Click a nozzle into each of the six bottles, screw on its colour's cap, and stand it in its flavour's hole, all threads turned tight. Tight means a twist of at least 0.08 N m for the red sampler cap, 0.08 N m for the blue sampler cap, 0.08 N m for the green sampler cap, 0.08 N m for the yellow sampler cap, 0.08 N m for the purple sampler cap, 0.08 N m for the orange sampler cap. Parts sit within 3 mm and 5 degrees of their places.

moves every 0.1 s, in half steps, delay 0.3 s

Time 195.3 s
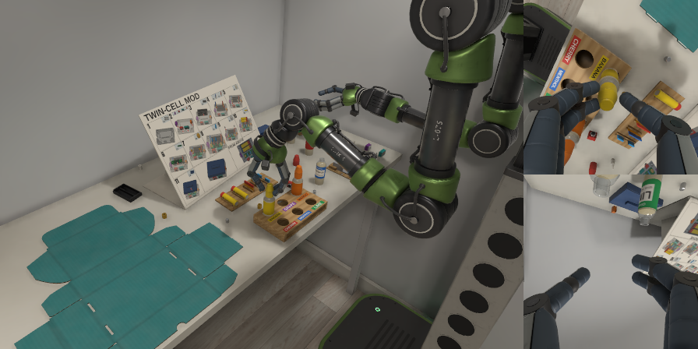C534 R554637576411530534472522407050t500466645i512533646m488533647e659620479 L505652458502600496403503524022t500519645i512479647m488481646e583620400

R499514439482470492500 L501470499i500499500
R499524433481466491500 L500466506
R500544422479464492500 L496460517500504500500
R500556425482466492500 L492458545501510501500
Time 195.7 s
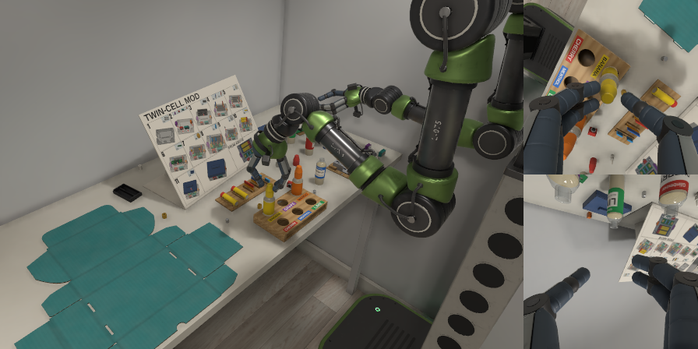C534 R554639567408536517487514402050t500466645i512533646m488533647e661620476 L505649458502600496403503524024t500521645i512480646m488479646e582620401

R500562441486476494500 L486466580501518501500
R500548465492484497500 L487478617501526501500
R501532483 L490494644501530501500
L497510661503534500500
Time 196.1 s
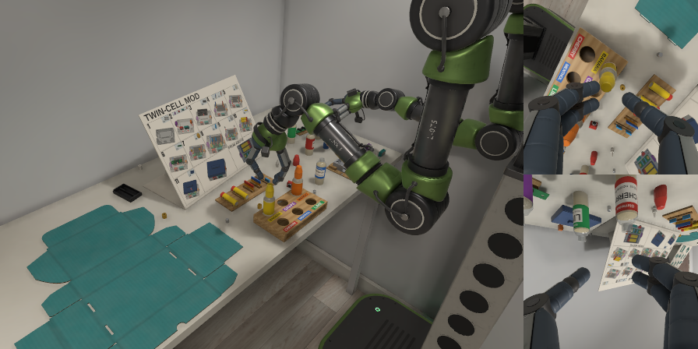C534 R554644556409541498504504400050t500466645i512533646m488533647e662619474 L504643460502600496403502525026t500522645i512479647m488479646e579621404

L509524668503534500500
L521538664503534500500
L533552659504534502500
L542564654506532500500
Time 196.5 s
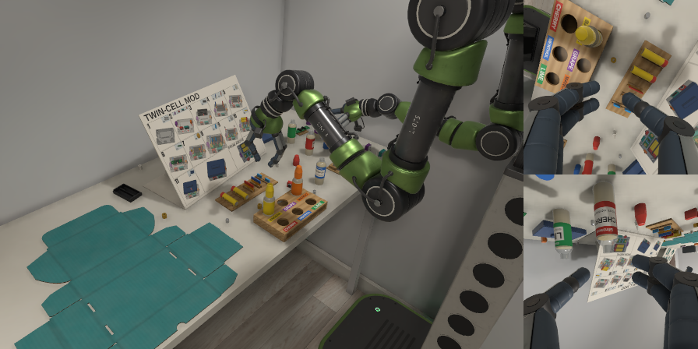C534 R554651552410542490511500401050t500466645i512533646m488533647e662619474 L502641479500600497408502539026t500522645i512479647m488479646e569621414

L549574647506532500500
L554580634504528499500
L555582617504526499500
L548576592504520499500
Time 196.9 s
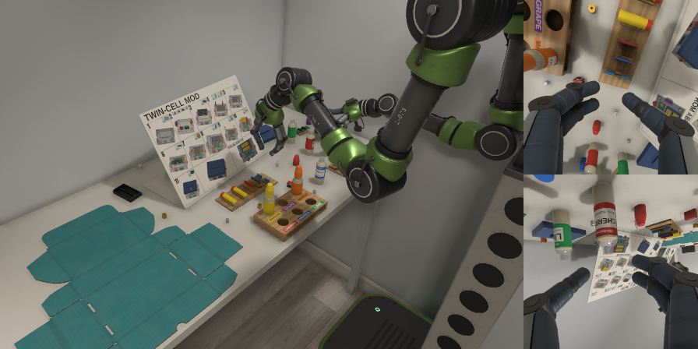C534 R554651552410542490511500401050t500466645i512533646m488533647e662619474 L506648504500600497416501555026t500522645i512479647m488479646e563619426

L538566563504514499500
L524550535503508500500
L512530516
hold
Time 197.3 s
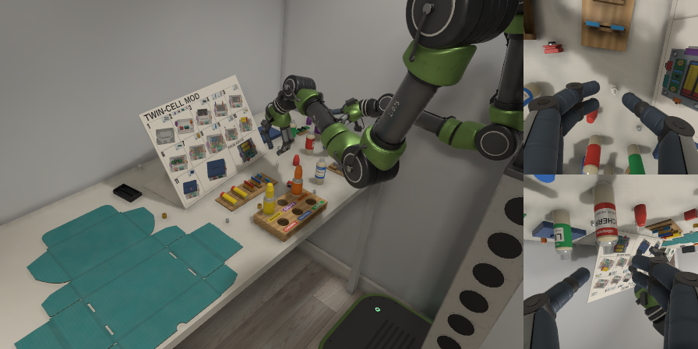C534 R554651552410542490511500401050t500466645i512533646m488533647e662619474 L513660524500600498425501566026t500522645i512479647m488479646e562616435

L501504501
hold
hold
hold
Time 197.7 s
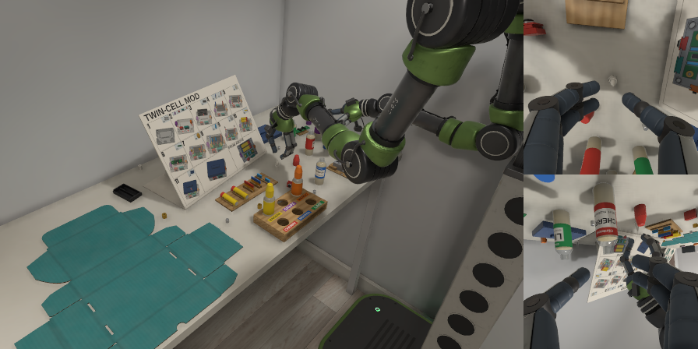C534 R554651552410542490511500401050t500466645i512533646m488533647e662619474 L516667529500600499428500569026t500522645i512479647m488479646e562616437

R494510497 L500516497
R487524498 L499534499
R479542498 L497552497
R472556499 L499554499
R468564497 L499542499
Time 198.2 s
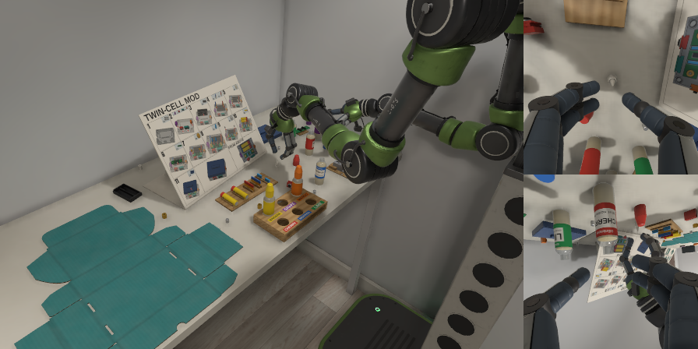C534 R554651552410542490511500401050t500466645i512533646m488533647e662619474 L516667529500600500428500569026t500522645i512479647m488479646e562616437

R469566496
R475558496
R482546495
R489528497
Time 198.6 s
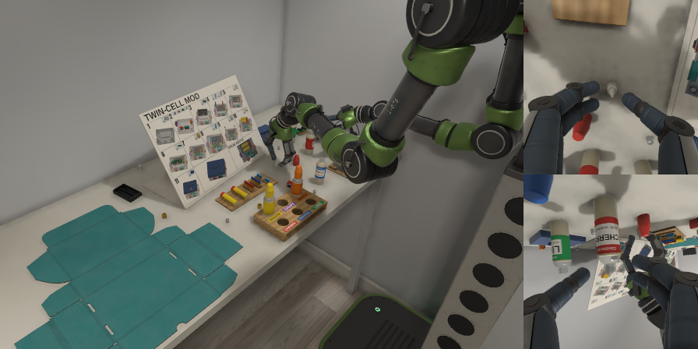C534 R550659552410542490511500401050t500466645i512533646m488533647e660620477 L516675529500600499428500569026t500522645i512479647m488479646e562616437

hold
hold
hold
R501500499
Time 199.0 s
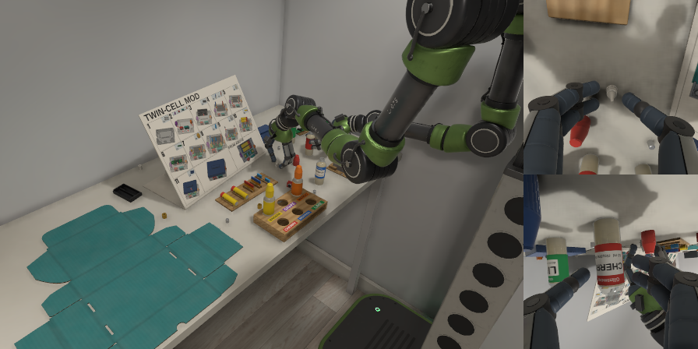C534 R546667551410542490511500401050t500466645i512533646m488533647e658620480 L516676529500600500427500569026t500522645i512479647m488479646e562616437

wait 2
Lt500493501i500506501m500505501
Lt500494501i500505501
Lt500493501i500505501m500504500
Lt500493500i500506500
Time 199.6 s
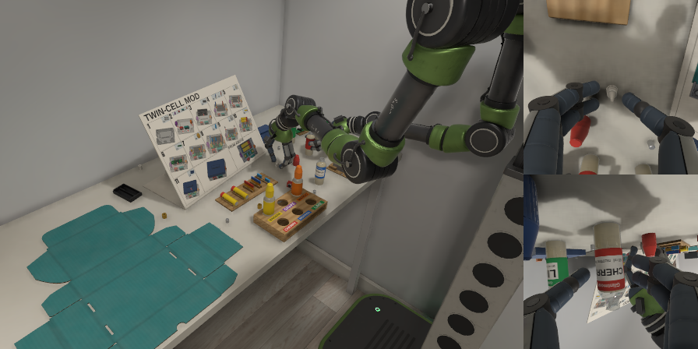C534 R546667551410542490511500401050t500466645i512533646m488533647e657620481 L516676529500600500428500569026t500522645i512479647m488479646e562616437

Li500507500
Li500508499
hold
Lt500498500i500507498
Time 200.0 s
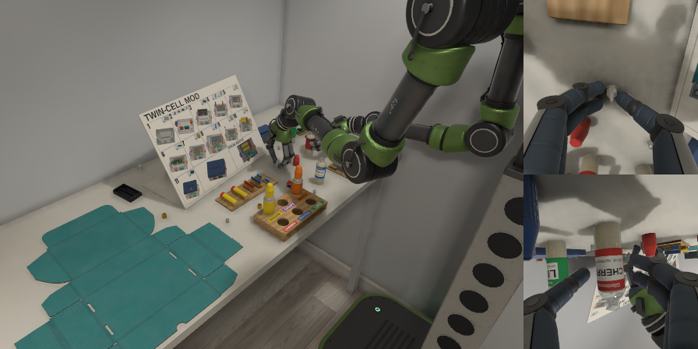C534 R546667551410542490511500401050t500466645i512533646m488533647e657620481 L516676529500600500428500569011t500513646i512485648m488484647e562616437

Lt500496499i500510497
Lt500495498i500511496
Lt500493497i500511495
Lt500492496
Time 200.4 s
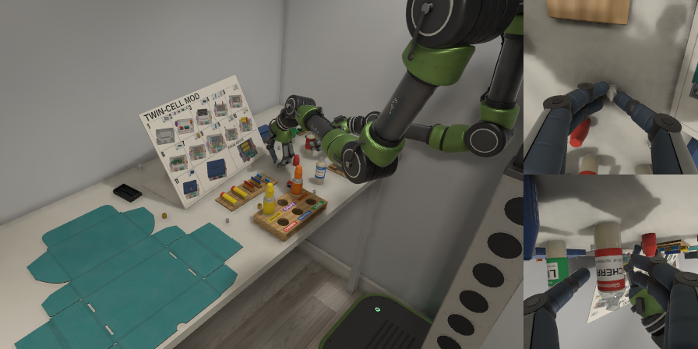C534 R546667551410542490511500401050t500466645i512533646m488533647e657620481 L516676529500600500428500569008t500512646i512490648m488484646e562616437

Lt500491496
hold
Rt500504500i500496500m500495500 L501496499501500499500
R501498499500502500500t500505500 L501480499503498497500
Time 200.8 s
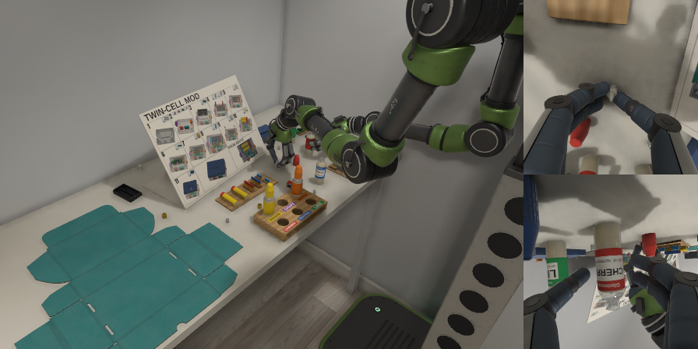C534 R546667551410542490511500401050t500466645i512533646m488533647e657620481 L516676529500600500428500569007t500511645i512491647m488484646e562616437

R501498499499502499500t500505500i500496500m500495500 L500460497509490492500
R501498499497502500500t500505500i500496500m500494500 L499444496518472478500
R500498497497502500500t500505500i500496500m500494500 L496438493530452462500
Rt500505500i500496500m500494500 L495440491540434445500
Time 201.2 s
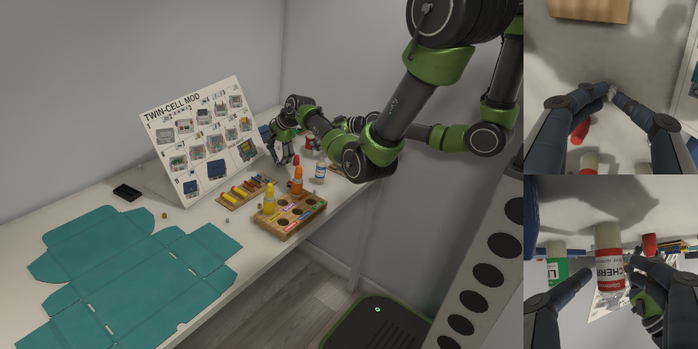C534 R546667551410542490511500401043t500470645i512530646m488529647e657620481 L516675529501600500427500569006t500511645i512490647m488484646e562616437

R500498497500500500500t500505500i500496500m500494500 L495446491546422437500
Rt500505500i500496500m500494500 L495450491546416432500
R501500499500500500500t500502500i500496500m500494500 L498456491546414429500
Rt500499500i500496501m500499500 L499458493545412427500
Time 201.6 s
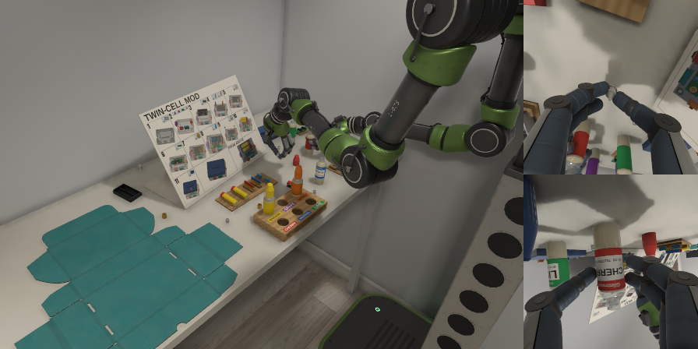C534 R546667551410542490510498401032t500475645i512526646m488523647e658620481 L516666529518597518413507549006t500511645i512490647m488484646e561617434

R501500499500500500500i500496500m500500499 L502458493542410427500
Ri500495500 L504458496538410425500
Rt500507498i500497499m500493498 L509460498535410425500
Rt500514496i500493498m500488497 L511466501534408424500
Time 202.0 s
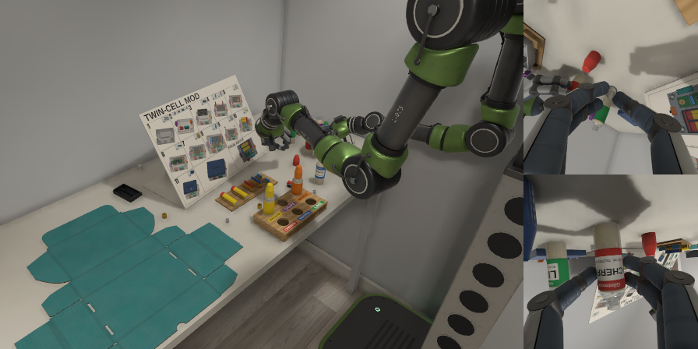C534 R546667551410542490510498401029t500476646i512522647m488521648e658620481 L516659529535578553407534511006t500511645i512490647m488484646e561618427

Rt500519494i500489496m500485496 L515474502531408424500
Rt500517494 L521478505528408424500
R501498499i500488496m500486495 L526478508527408422500
L532478514522408420500
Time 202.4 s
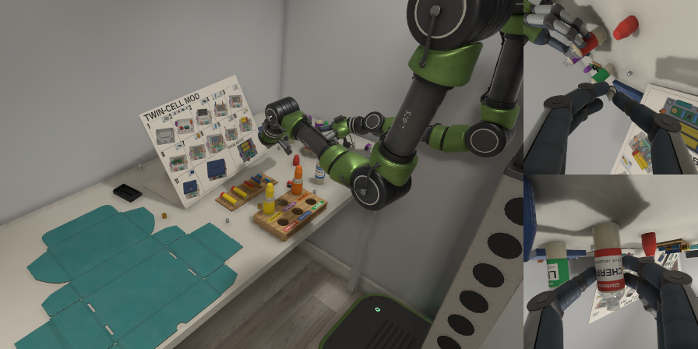C534 R546667551410542490510498401026t500477645i512521647m488519647e658620481 L517653529528552581430568480006t500511645i512490647m488484646e565620420

L535480517520408420500
L536484519515408419500
L534488520513408419500
L533490519510408418500
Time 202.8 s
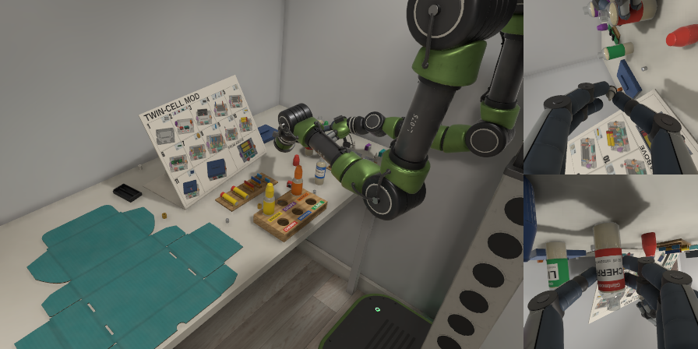C534 R546667551410542490510498401025t500478645i512520646m488519647e658620481 L520649532501533594477592468006t500511645i512490647m488484646e570621413

L532492517506408417500
L533492519503408417500
L536492522500408416500
L540492526496410418500
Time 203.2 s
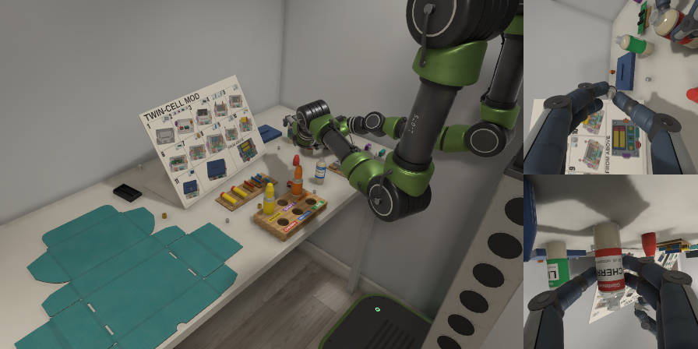C534 R546667551410542490510498401025t500478645i512520646m488519647e657620481 L525647535470533589532592476006t500511645i512490647m488484646e572621411

L538494527492410416500
L535494527489410416500
L533494524485410414500
L534494526482412414500
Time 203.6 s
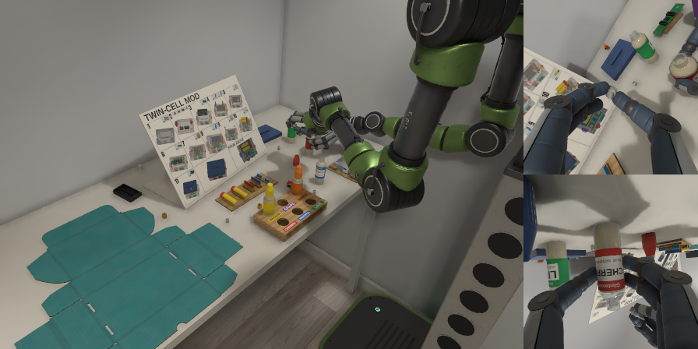C534 R546667551410542490510498401025t500478645i512520646m488519647e657620481 L529646538449552569573568503006t500511645i512490647m488484646e571621417

L537494529479412414500
L541496533475414415500
L543496536473416417500
L541496533470422422500
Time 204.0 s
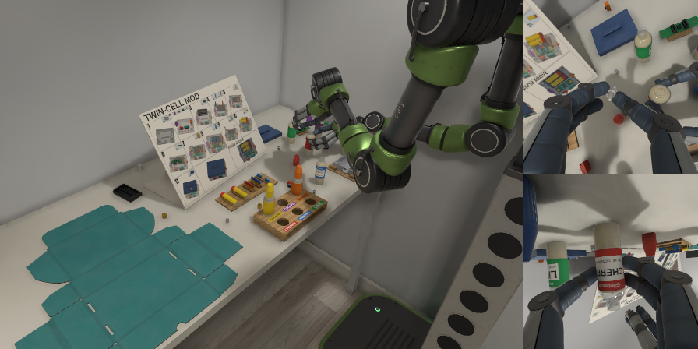C534 R546667551410542490510498401025t500478645i512520646m488519647e657620481 L534647542453579539587533538006t500511645i512490647m488484646e568618431

L538500530472430431500
L530506524479448447500
L527514518485466465500
L518514511
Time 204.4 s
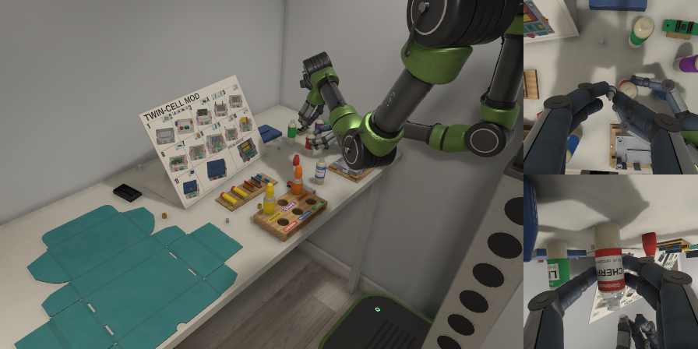C534 R546667551410542490510498401025t500478645i512520646m488519647e658620481 L541647547481598511571506571006t500511645i512490647m488484646e563613446

L511508506498492491500
hold
L501500499
hold
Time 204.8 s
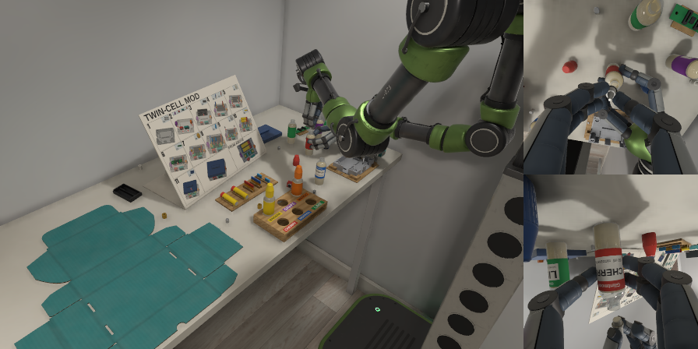C534 R546667551410542490510498401025t500478645i512520646m488519647e658620481 L545649550499600500557501582006t500511645i512490647m488484646e560609453

hold
hold
hold
hold
L499498496
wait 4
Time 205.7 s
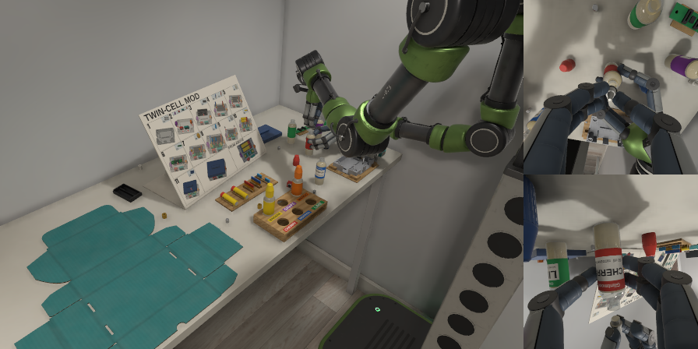C534 R546667551410542490510498401025t500478645i512520646m488519647e658620481 L545649550500600500556500583006t500511645i512490647m488484646e560609453

L507506499495500512500
L510512502490500522500
L513514502490500522500
L507512502
L504508499498500507500
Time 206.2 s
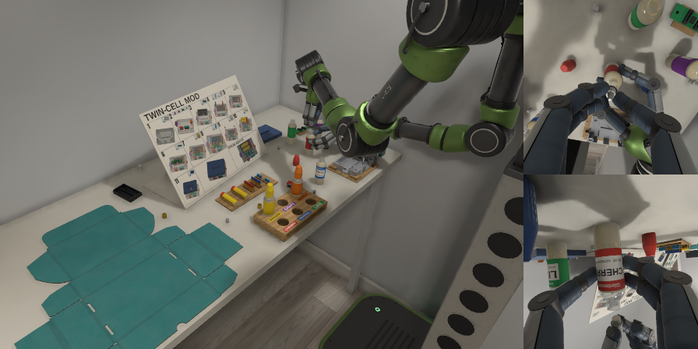C534 R546667551410542490510498401025t500478645i512520646m488519647e658620481 L545650550499600500556500583006t500511645i512490647m488484646e560609453

hold
L500502497
hold
hold
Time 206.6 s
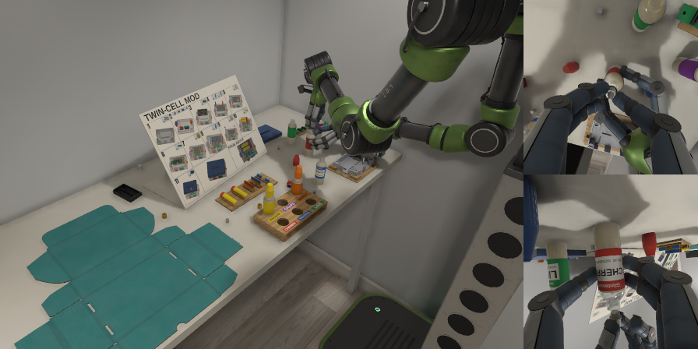C534 R546667551410542490510498401025t500478645i512520646m488519647e658620481 L547652550490599496555509583006t500511645i512490647m488484646e562608455

hold
Lt500508500i500494500m500493500
Lt500510501m500491501
Lt500517504i500488503m500488502
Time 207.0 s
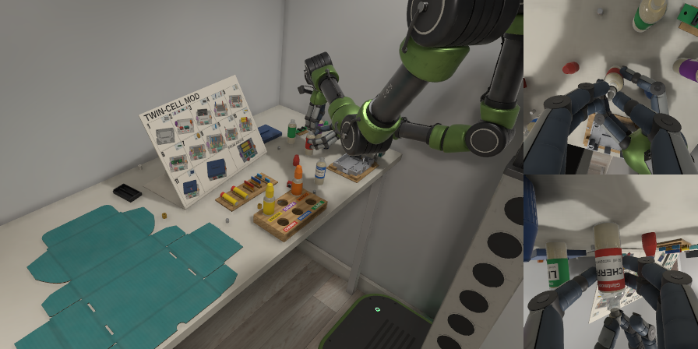C534 R546667551410542490510498401025t500478645i512520646m488519647e658620481 L546652550489599496555509583006t500511645i512490647m488484646e563608455

Lt500517504i500488503m500488502
Rt500515495m500485495 Lt500517503i500488503m500488502
Lt500517501i500488502m500488501
Lt500518501i500488502m500488501
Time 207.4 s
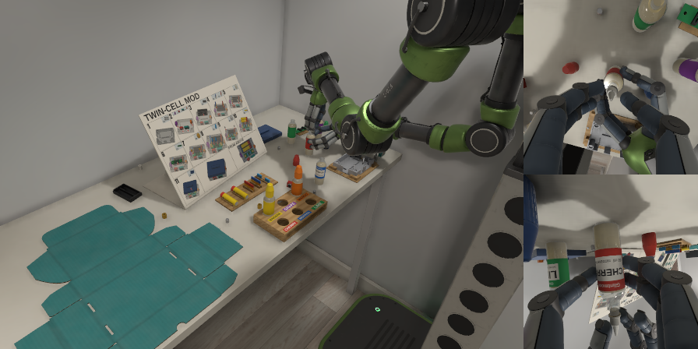C534 R546667551410542490510498401025t500478645i512520646m488519647e658620481 L546652550489599496555509583028t500523647i512482649m488474648e563608455

Lt500518499i500488501m500488500
Lt500517499i500488501m500488500
Lt500514498i500487500m500488499
Lt500510499i500487500m500488499
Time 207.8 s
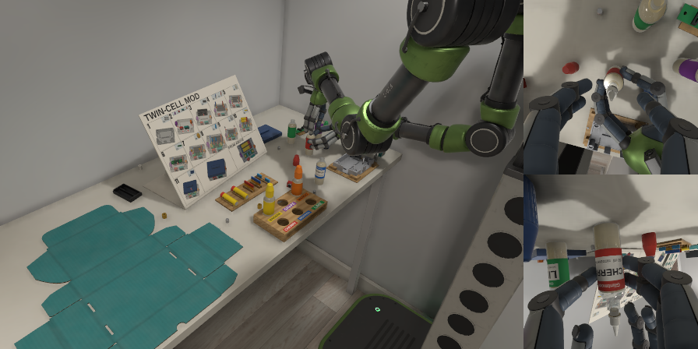C534 R546667551410542490510498401025t500478645i512520646m488519647e658620481 L546652550489599496555509583064t500545650i512467652m488460650e563608455

Lt500508499i500487499m500490499
Lt500507499i500487498m500492499
Lt500507499i500487498m500494500
L500498497500498500500t500511498i500479495m500488499
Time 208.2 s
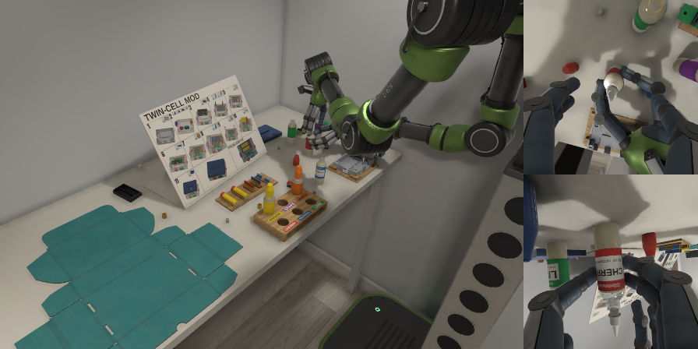C534 R546667551410542490510498401025t500478645i512520646m488519647e658620481 L546652550489599496555509583095t500561648i512452652m488446649e563608455

L499502499503486497500m500489499
L497504500504470496500m500489498
L494510500508450490500
L496514501509436489500
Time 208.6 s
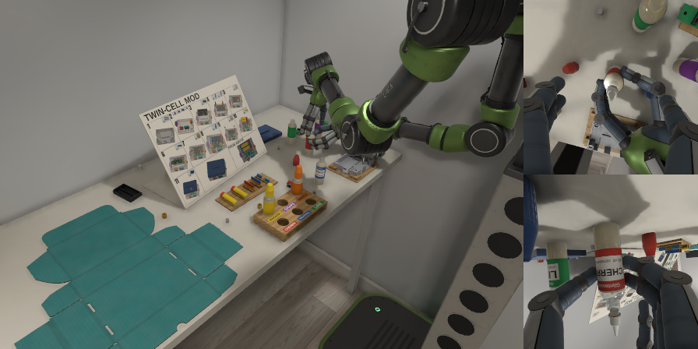C534 R546667551410542490510498401025t500478645i512520646m488519647e658620481 L546652550489599496555509583121t500572647i512433649m488434648e563608455

L494520500509430486500
L497530500511432488500
L497554500508450490500
L499578499
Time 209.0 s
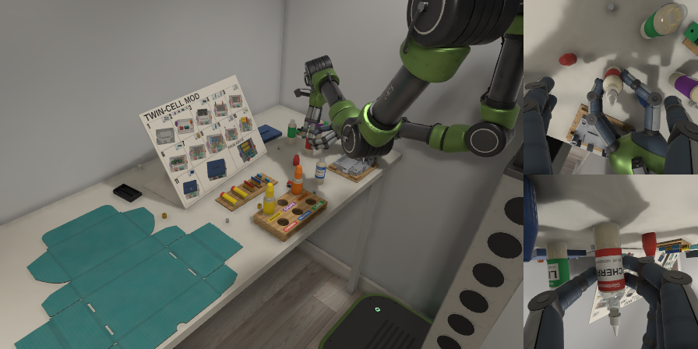C534 R546667551410542490510498401025t500478645i512520646m488519647e658620481 L546654551495600497533505594126t500575646i512426647m488426647e563609453

L499584499
L500574497
L500554497
L500540497
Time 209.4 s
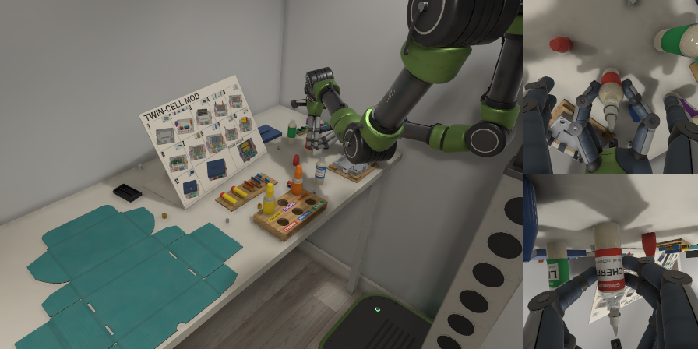C534 R546667551410542490510498401025t500478645i512520646m488519647e658620481 L545662551500600500507500600126t500575646i512426647m488426647e564611450

L500526497
L499516499
L497510497
L497510494
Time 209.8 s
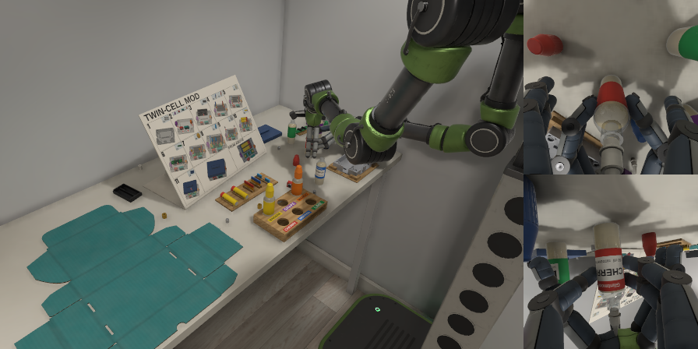C534 R546667551410542490510498401025t500478645i512520646m488519647e658620481 L545671551500600500507500600126t500575646i512426647m488426647e564611449

L499512493
L499514493
hold
hold
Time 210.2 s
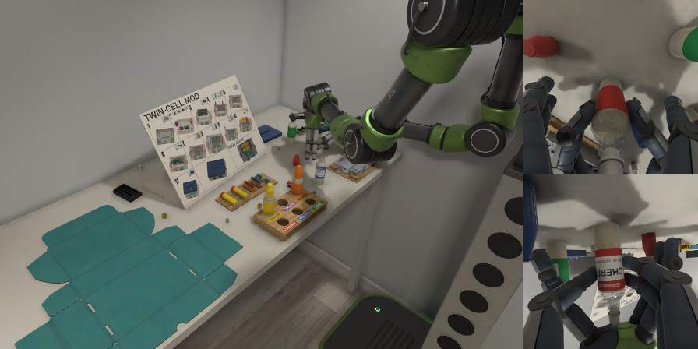C534 R546667551410542490510498401025t500478645i512520646m488519647e658620481 L545673551500600500507500600126t500575646i512426647m488426647e564611449

hold
hold
L500510494
L500516494
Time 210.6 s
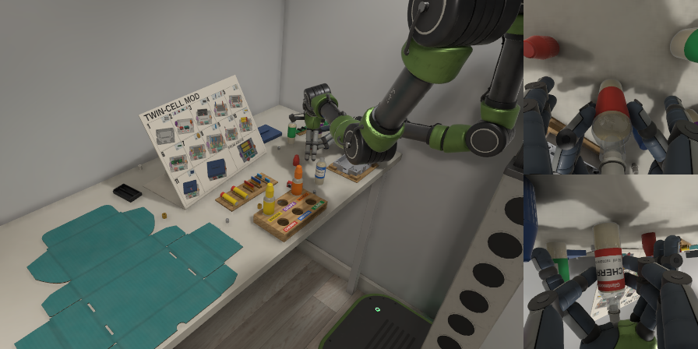C534 R546667551410542490510499401025t500478645i512520646m488519647e657620481 L545673551500600501507499600126t500575646i512426647m488426647e564611449

L500524494
L500528494
L500530492
hold
hold
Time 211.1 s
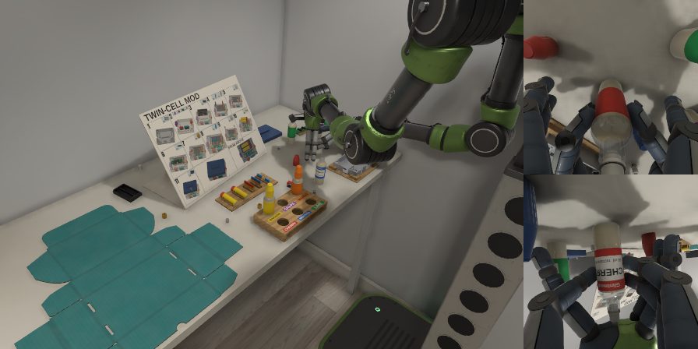C534 R546667551410542490510499401025t500478645i512520646m488519647e657620481 L545674551500600501507499600126t500575646i512426647m488426647e564611449

hold
L500508492t500496500i500504500m500504500
L502488493t500488500i500512500m500512500
L502454496m500512500
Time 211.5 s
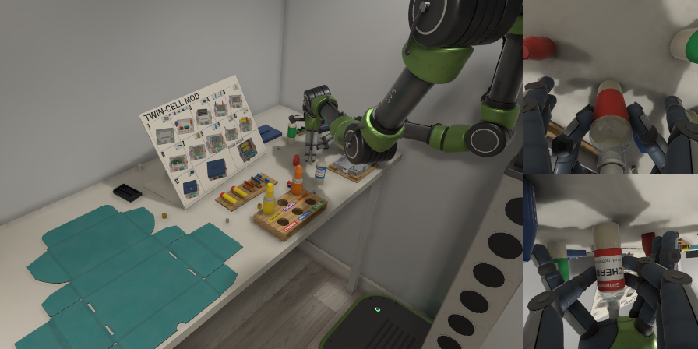C534 R546667551410542490510499401025t500478645i512520646m488519647e657620481 L545675551500600502507498600126t500575646i512426647m488426647e564611449

R504492502 L502420496t500490499i500511499m500511499
R516460515 L501398499t500490499i500511499m500511499
R534424531 L499400490t500489500i500511500m500512500
R553398552 L481422464t500488500i500512500m500513500
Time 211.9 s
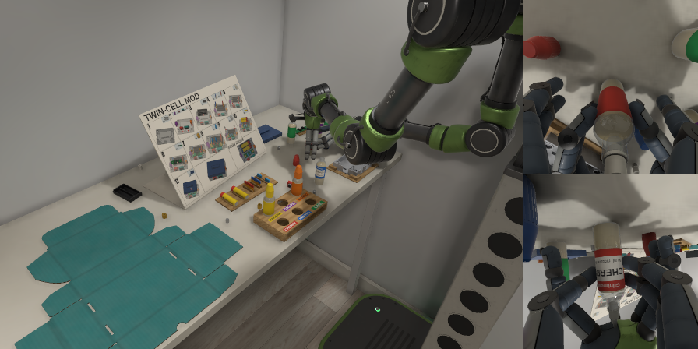C534 R546667551410542490510498401025t500478645i512520646m488519647e657621481 L545672551500600500507500600109t500564646i512438647m488438647e564611449

R565398563 L458452436t500488500i500513500m500513500
R553424552t500514495i500487495m500484494 L437494409t500501500i500512500m500512500
R531456531 L430530399i500512500m500512500
R512480511 L441550413t500506500i500512500m500512500
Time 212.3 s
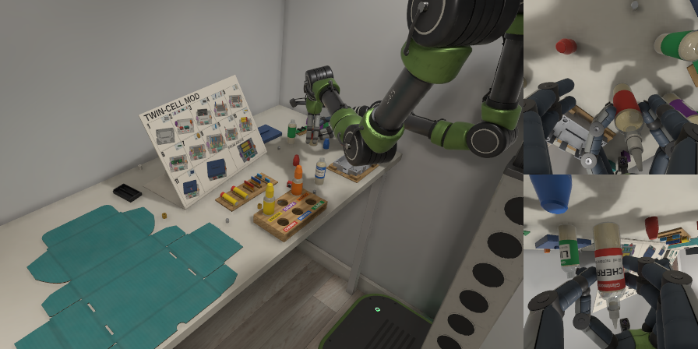C534 R551657556410542490510498401025t500478645i512521646m488519647e658620479 L544658549500600501507499600084t500553646i512451647m488452646e564612448

R504492502 L458554438i500512500m500512500
Ri500489496 L478538466i500507500m500507500
L491522484t500486500i500507499m500507499
Lt500497500i500503500m500503500
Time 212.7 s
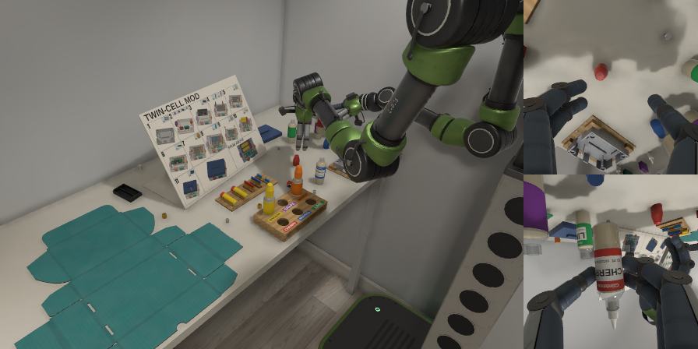C534 R556650562410542490510498401025t500477645i512520646m488518646e656620478 L534661535500600500507500600071t500554646i512466647m488466646e563616438

Lt500491499i500504500m500503500
Lt500489500
hold
Lt500488500
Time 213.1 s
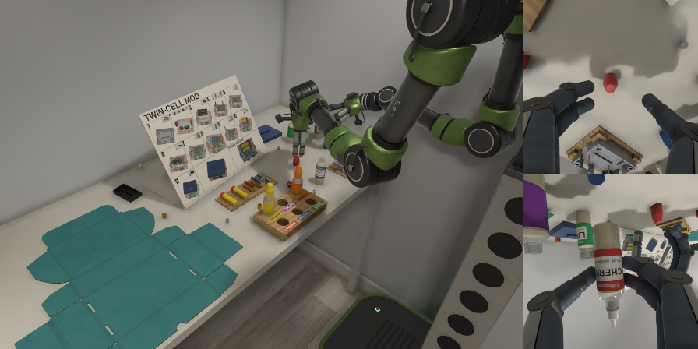C534 R556650562410542490510498401025t500477645i512520646m488518646e656620478 L532665532500600500507500600057t500548646i512473646m488474646e563617435

Lt500488499
Lt500488497i500509498m500509498
L500506500t500476492i500520494m500520494
L497514500t500498501i500499501m500499501
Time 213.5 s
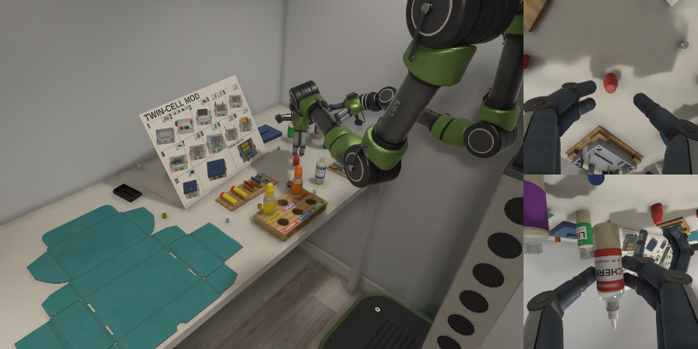C534 R556650562410542490510498401025t500477645i512520646m488518646e656620478 L532665532500600500507500600043t500535646i512475646m488475646e563617435

L497526500
L497536500t500509504
L499542499
L499544499i500498500m500498500
